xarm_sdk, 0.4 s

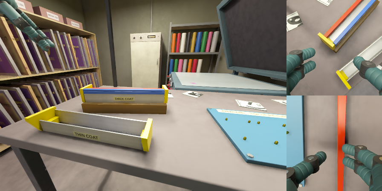R 416 -629 69, -4 0 -100, -4 -100 0, 25, tips 0 -21 145, 12 20 147, -12 21 147. L 542 294 254, 37 -42 -83, -80 -60 -5, 60, tips 0 39 145, 12 -38 147, -12 -38 146. Base. Head 0 20. Camera 201 0 214, 94 0 -34, 0 -100 0
right.set_servo_cartesian([416.4, -629.3, 68.6, 179.8, 2.2, -2.4])
right.set_gripper_position(165)
right.move_thumb(0.0, -21.2, 145.2)
right.move_index(11.5, 20.3, 146.7)
right.move_middle(-11.5, 20.6, 146.7)
left.set_servo_cartesian([541.8, 293.9, 254.1, -176.3, -33.7, -55.3])
left.set_gripper_position(405)
left.move_thumb(0.0, 39.4, 145.4)
left.move_index(11.5, -37.9, 146.8)
left.move_middle(-11.5, -37.7, 146.5)
base.move(0.0, 0.0, 0.0)
head.move(-0.1, 20.0)

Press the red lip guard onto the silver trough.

right.set_servo_cartesian([413.8, -632.7, 62.5, 179.5, 2.0, -2.5])
right.set_gripper_position(169)
right.move_thumb(0.0, -21.3, 145.3)
right.move_index(11.5, 20.8, 146.5)
right.move_middle(-11.5, 20.4, 146.1)
left.set_servo_cartesian([542.0, 294.0, 254.6, -176.4, -33.7, -55.3])
left.set_gripper_position(406)
left.move_thumb(0.0, 39.6, 145.4)
left.move_index(11.5, -37.6, 146.6)
left.move_middle(-11.5, -37.6, 146.6)
base.move(0.1, 0.0, 0.0)
head.move(-0.2, 20.0)
